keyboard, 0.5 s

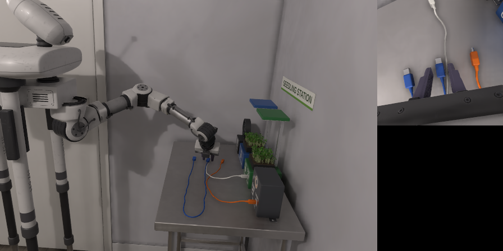R 129 591 1290, 13 81 58, 97 0 -23, 31. Camera 612, 2 32 95, 100 -5 0

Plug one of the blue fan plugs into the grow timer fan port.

> r3 s1 e1 x31
